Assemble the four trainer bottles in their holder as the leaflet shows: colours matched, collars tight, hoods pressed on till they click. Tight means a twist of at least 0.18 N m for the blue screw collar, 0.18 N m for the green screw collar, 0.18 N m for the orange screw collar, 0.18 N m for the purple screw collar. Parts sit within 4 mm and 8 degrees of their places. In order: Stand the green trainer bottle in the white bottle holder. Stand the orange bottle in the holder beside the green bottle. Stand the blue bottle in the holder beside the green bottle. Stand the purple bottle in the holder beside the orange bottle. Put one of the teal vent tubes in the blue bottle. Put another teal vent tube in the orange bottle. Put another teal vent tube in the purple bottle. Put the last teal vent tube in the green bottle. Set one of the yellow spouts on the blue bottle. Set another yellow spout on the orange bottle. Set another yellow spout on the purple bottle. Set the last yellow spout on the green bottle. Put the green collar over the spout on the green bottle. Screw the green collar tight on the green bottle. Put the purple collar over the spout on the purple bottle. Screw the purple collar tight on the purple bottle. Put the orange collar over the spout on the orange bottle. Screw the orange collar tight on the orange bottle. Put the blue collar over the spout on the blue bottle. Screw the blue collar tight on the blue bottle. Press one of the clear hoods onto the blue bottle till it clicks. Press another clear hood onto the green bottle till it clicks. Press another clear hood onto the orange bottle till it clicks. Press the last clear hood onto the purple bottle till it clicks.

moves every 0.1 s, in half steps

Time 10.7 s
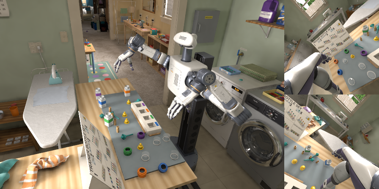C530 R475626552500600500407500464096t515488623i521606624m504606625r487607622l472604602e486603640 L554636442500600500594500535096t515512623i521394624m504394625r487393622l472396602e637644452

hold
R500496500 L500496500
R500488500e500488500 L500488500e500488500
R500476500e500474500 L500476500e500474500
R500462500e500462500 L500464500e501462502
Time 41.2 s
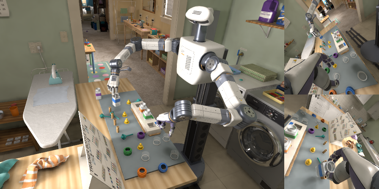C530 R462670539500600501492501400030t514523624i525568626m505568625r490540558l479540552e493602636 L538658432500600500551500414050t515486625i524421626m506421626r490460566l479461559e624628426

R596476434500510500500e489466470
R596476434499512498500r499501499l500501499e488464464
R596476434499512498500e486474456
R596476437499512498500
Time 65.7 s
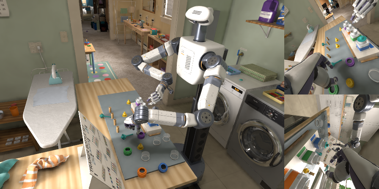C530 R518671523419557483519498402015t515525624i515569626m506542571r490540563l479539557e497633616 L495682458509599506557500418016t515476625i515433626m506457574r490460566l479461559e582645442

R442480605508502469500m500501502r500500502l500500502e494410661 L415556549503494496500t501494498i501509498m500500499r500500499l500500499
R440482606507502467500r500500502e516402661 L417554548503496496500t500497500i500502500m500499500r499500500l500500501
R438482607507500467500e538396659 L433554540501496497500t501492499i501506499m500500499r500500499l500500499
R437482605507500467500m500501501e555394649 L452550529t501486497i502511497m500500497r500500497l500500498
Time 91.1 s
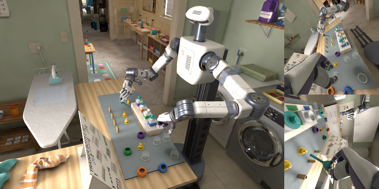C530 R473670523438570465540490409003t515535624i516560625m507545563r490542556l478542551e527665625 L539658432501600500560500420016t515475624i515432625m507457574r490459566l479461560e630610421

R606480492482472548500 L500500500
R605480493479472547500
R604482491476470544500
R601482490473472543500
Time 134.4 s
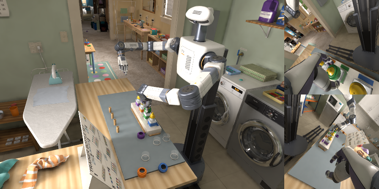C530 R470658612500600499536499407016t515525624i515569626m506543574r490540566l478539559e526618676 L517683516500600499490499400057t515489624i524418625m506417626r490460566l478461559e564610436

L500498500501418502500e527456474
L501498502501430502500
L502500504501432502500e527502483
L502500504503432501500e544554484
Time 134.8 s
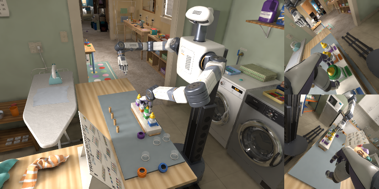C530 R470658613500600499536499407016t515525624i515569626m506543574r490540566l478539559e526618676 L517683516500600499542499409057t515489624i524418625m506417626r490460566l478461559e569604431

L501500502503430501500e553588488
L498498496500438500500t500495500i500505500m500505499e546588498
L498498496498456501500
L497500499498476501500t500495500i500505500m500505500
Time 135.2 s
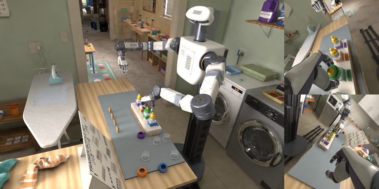C530 R470658612500600499536499407016t515525624i515569626m506543574r490540566l478539559e526617676 L517683516500600500575500434050t515486624i524421625m506421625r490460566l478461559e577619430

Lt500496500i500505500m500505500
L498500501500498500500t500496500i500505500m500505500
Lt500501500i500501500m500505500
L502500499t500498500i500501500m500501500
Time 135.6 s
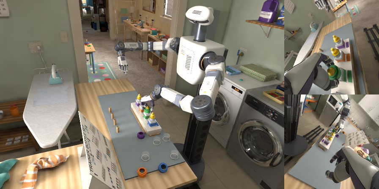C530 R470658613500600499536499407016t515525624i515569626m506543574r490540566l478539559e526617676 L517683516500600500578500437045t515485625i524425626m506425625r490460566l478461559e578620430

Lt500490499i499504499m500503499r500500499l501499499
Lt501483497i499507499m500505498r500500497l501499497
Lt501482497i499509499m500507498
L503502501t501482497i499510499m500509498r500500497l501500497
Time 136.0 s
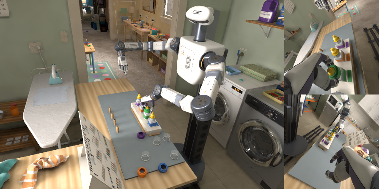C530 R470658613500600499536499407016t515525624i515569626m506543574r490540566l478539559e526617676 L517683516500600500578500437043t515483624i524425625m506425625r490460564l479460557e578620430

Lr500500497
Li499510498l500500498
Lr500500497l500500498
hold
L500502500500502500500r500499497l500499498
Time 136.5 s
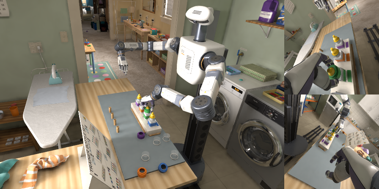C530 R470658613500600499536499407016t515525624i515569626m506543574r490540566l478539559e526617676 L517683516500600500578500437042t515483624i524426625m506426625r490460560l479460554e578620430

L500502500500524500500
L503502501499552498500e475448495
L500502500499570498500r500499498l500499499
L499502498500574500500
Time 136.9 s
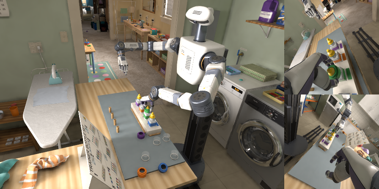C530 R470658613500600499536499407016t515525624i515569626m506543574r490540566l478539559e526618676 L518683516500600499556499417042t515483624i524426625m506426625r490459557l478459552e574612430

L499502498500574500500
L502502499500576500500r500498499l500499499e466490518
L500502500502584499500
L500502500502594499500
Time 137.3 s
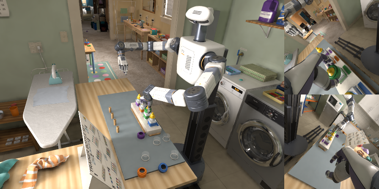C530 R470658613500600499536499407016t515525624i515569626m506543574r490540566l478539559e526617676 L518683516499600499506500400042t515483624i524426625m506426625r490457556l478458551e567610433

L500502500499604498500e436518551
L500502500499608498500
L500502500499612498500e425502568
L500502500500614500500
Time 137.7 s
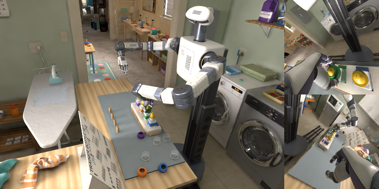C530 R470658613500600499536499407016t515525624i515569626m506543574r490540566l478539559e526618676 L518683516500600501437500422042t515483624i524426625m506426625r490457556l478458551e554613445

L500502500498614501500e432492576
L502502499498612501500
L502502499497612499500e444484574
L499502498497612499500
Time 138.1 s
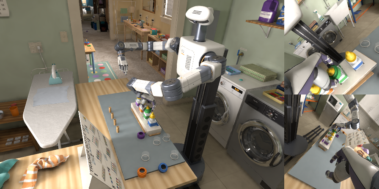C530 R470658613500600499536499407016t515525624i515569626m506543574r490540566l478539559e526617676 L518683516500600501401500489042t515483624i524426625m506426625r490457556l478458551e542611459

L499502498497614499500e462480561
L500502500498612501500i499508499
L500502500498586501500t501492499i500504499m500504499
L500502500500550500500t500501500i500499500m500499500e488486520
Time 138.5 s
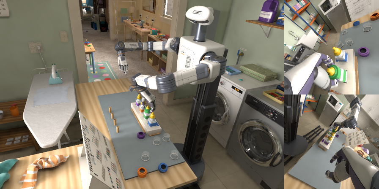C530 R470658613500600499536499407016t515525624i515569626m506543574r490540566l478539559e526617676 L518684516500600500419500558043t516483624i524426625m506426625r490457556l478458551e536607469

L499502498500518500500t499502500i500498500m500498500
Lt499504500i500496500m500495500
L500500500500474500500t499506500i500492500m500492500r500502502l500501502
L501498502500432500500i500494500r500501504l500501503
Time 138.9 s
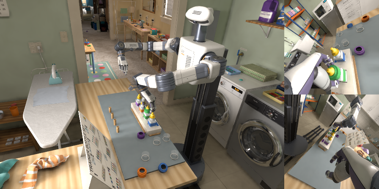C530 R470658613500600499536499407016t515525624i515569626m506543574r490540566l478539559e526618676 L518684516500600500421500561052t515488625i524421625m506421625r490457556l478458551e536607469

L500500500500400500500t500502500r500503505l501503506e524522460
L499500498500388500500m500499500r500501506l501501503
L499500498500388500500t500499500l501502503e537518442
L500500500500388500500r500500504l501501503
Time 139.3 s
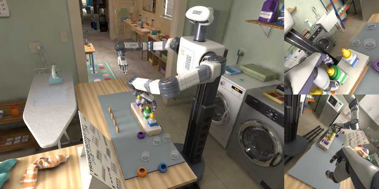C530 R470658613500600499536499407016t515525624i515569626m506543574r490540566l478539559e526618676 L518684516500600500400500493058t515490625i524418625m506417625r490460563l479460556e542611460

L501500502500388500500e553510429
L501500502503388501500r500500502l500500502
L500498500503388501500e570502423
L500500500501388502500
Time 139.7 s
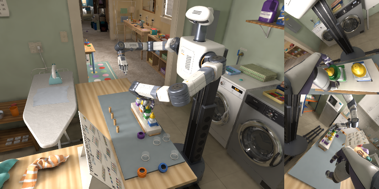C530 R470658613500600499536499407016t515525624i515569626m506543574r490540566l478539559e526618676 L518684516500600500434500425057t515490625i524418625m506417625r490460566l479461559e553613446

L500498500501388502500
L500500500501388502500e571484441
L500498500501396502500
L500498500501412502500
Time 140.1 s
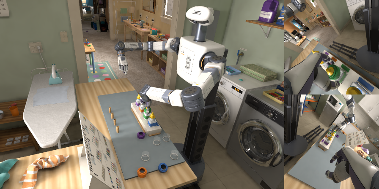C530 R470658612500600499536499407016t515525624i515569626m506543574r490540566l478539559e526618676 L517684516500600499504499400057t515490625i524418625m506417625r490460566l479461559e566610434

L501498502501422502500
L501500502503426501500e537512481
L502500504503424501500e550562488
L501500502501424502500t500498500i500502500m500502500e557598497
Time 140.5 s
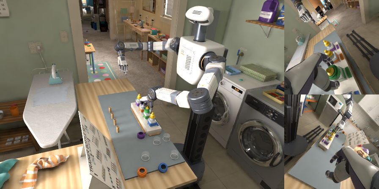C530 R470658613500600499536499407016t515525624i515569626m506543574r490540566l478539559e526618676 L518684516501600500555499416057t515490625i524418625m506417625r490460566l479461559e574613430

L499498498501438502500t500495500i500505500m500505500
L496498497501462502500i500505500
L497500499498484501500t500495500i500505500m500505500
Lt500496500i500505500m500505500
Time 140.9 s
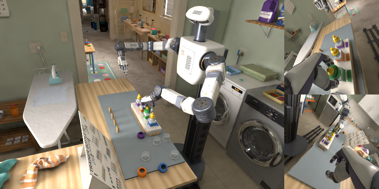C530 R470658613500600499536499407016t515525624i515569626m506543574r490540566l478539559e526618676 L517683516500600500577500437047t515485625i524423625m506422625r490460566l479461559e579623431

L501500502500498500500t500496500i500505500m500505500
Lt500501500i500499500m500505500
L502500499500500500500t500495499i500502499m500501499
Lt501488498i499505499m500504498r500500498l500499498
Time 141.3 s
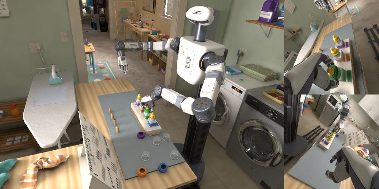C530 R470658613500600499536499407016t515525624i515569626m506543574r490540566l478539559e526618676 L517683516499600500578500437045t515485625i524425625m506425626r490460566l479461559e579623431

Lt501482497i499508499m500507498r500500497l501500497
L500502500499520498500t501483497i499509499m500508498l501499497
L501502502499550498500t501482497i499510499m500509498r500500497l501499498
L500502500500572500500r500500497l500500498
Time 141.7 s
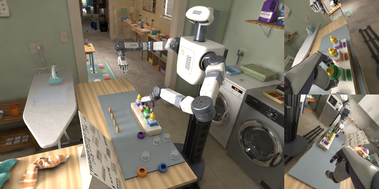C530 R470658613500600499536499407016t515525624i515569626m506543574r490540566l478539559e526618676 L518684516500600499567499426042t515483624i524426625m506425625r491460563l479460556e578620430

L500502500500578500500l500500498
L499502498500580500500r499500497l500500498
L500502500500584500500
L502502499502594499500r500499497l500499498
